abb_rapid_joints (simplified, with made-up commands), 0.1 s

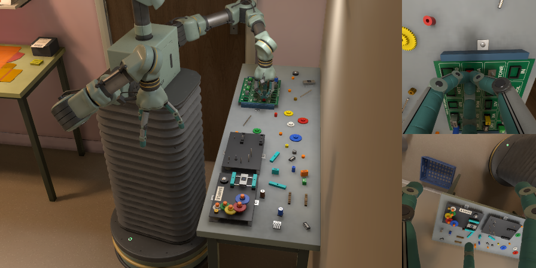R joints 169 77 -131 113 -134 164 54, 283 -446 320, 0 0 -100, 0 100 0, 142, tips 0 -82 147, 71 41 147, -71 41 147. L joints 99 55 -107 116 -118 93 -108, 437 273 53, 1 -1 -100, -77 -63 -1, 0, tips 0 8 148, 5 -2 146, -6 -2 146. Torso joints 343. Base. Camera 905 -1489 1164, -33 74 -59, 92 38 -4
T_ROB_R: MoveAbsJ [169.1,77.1,-130.7,113.2,-134.2,163.6,53.6], v10, fine, tool0;
T_ROB_R: g_MoveTo 142.1;
T_ROB_R: Set_thumb [0.0,-81.9,146.7];
T_ROB_R: Set_index [70.7,40.8,146.7];
T_ROB_R: Set_middle [-70.7,40.8,146.7];
T_ROB_L: MoveAbsJ [98.7,54.7,-107.4,115.6,-118.0,93.1,-108.4], v10, fine, tool0;
T_ROB_L: g_MoveTo 0.0;
T_ROB_L: Set_thumb [0.0,7.7,148.0];
T_ROB_L: Set_index [5.2,-2.0,146.3];
T_ROB_L: Set_middle [-6.3,-2.1,146.0];
Set_torso [342.6];
Set_base [0.0,0.0,0.0];

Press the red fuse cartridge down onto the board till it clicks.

T_ROB_R: MoveAbsJ [169.5,77.1,-130.9,113.2,-134.3,163.9,53.4], v20, fine, tool0;
T_ROB_R: Set_thumb [0.0,-81.8,146.7];
T_ROB_L: MoveAbsJ [101.1,55.0,-107.2,116.1,-116.6,95.6,-109.6], v100, fine, tool0;
T_ROB_L: Set_thumb [0.0,3.7,145.0];
T_ROB_L: Set_index [2.2,-1.0,144.3];
T_ROB_L: Set_middle [-3.3,-2.1,144.0];
